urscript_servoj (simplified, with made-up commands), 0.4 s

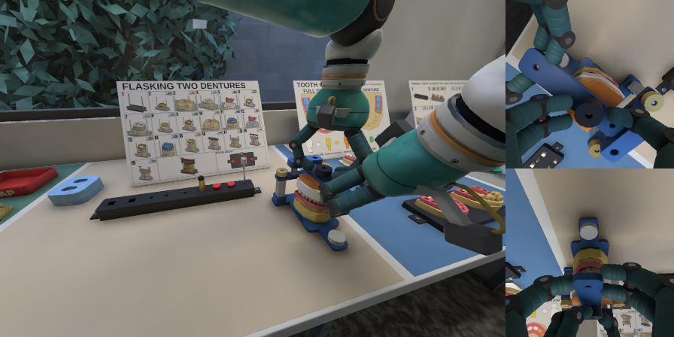R joints 36 45 -36 134 -146 96 139, 412 -151 896, 51 13 -85, -26 97 -1, 25, tips 0 -23 130, 12 18 130, -12 19 130. L joints 98 4 -79 50 -89 84 119, 478 -133 912, -1 0 -100, 59 81 -1, 35, tips 0 27 129, 12 -25 130, -12 -25 131. Torso joints 486. Base. Head 0 28. Camera 199 0 1071, 88 0 -47, 0 -100 0
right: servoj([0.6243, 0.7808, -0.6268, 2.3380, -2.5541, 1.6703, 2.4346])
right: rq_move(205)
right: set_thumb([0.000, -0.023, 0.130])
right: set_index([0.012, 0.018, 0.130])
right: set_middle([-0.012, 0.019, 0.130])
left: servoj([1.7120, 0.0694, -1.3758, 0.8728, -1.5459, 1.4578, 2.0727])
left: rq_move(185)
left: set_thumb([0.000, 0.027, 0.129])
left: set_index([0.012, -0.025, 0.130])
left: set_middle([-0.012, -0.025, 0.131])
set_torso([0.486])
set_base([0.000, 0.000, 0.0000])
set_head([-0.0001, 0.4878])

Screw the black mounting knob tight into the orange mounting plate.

right: servoj([0.6266, 0.7824, -0.6230, 2.3423, -2.5523, 1.6723, 2.4358])
right: rq_move(235)
right: set_thumb([0.000, -0.017, 0.128])
right: set_index([0.012, 0.015, 0.129])
right: set_middle([-0.012, 0.013, 0.128])
left: servoj([1.7044, 0.0791, -1.3594, 0.8954, -1.5647, 1.4607, 2.8027])
left: rq_move(210)
left: set_thumb([0.000, 0.021, 0.129])
left: set_index([0.012, -0.018, 0.130])
left: set_middle([-0.012, -0.018, 0.131])
set_torso([0.485])
